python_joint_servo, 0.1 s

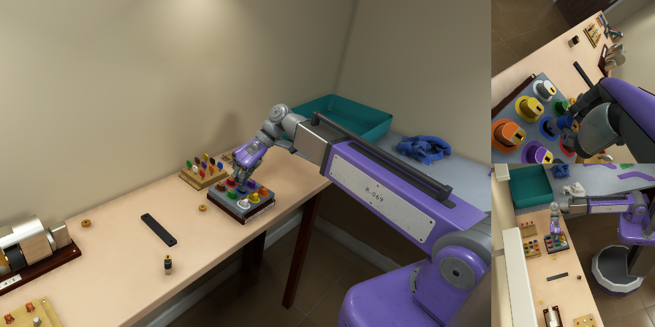R joints -10 91 102 39 -87 -109, 617 215 93, 24 10 -97, -38 92 0, 12, tips 15 34 121, 23 62 122, 6 61 122, -8 29 64, -17 31 56. Torso joints 644. Base. Camera -134 577 684, 76 -37 -54, -39 -92 8
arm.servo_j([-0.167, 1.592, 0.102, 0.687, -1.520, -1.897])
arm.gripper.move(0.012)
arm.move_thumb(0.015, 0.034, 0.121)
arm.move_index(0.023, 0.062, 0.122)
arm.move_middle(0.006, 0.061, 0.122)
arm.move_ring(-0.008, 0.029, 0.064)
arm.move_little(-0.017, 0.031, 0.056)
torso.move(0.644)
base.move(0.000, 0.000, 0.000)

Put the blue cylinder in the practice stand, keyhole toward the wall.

arm.servo_j([-0.148, 1.578, 0.105, 0.732, -1.532, -1.922])
arm.gripper.move(0.000)
arm.move_thumb(0.015, 0.047, 0.117)
arm.move_index(0.022, 0.056, 0.121)
arm.move_middle(0.006, 0.054, 0.120)
arm.move_little(-0.016, 0.031, 0.057)
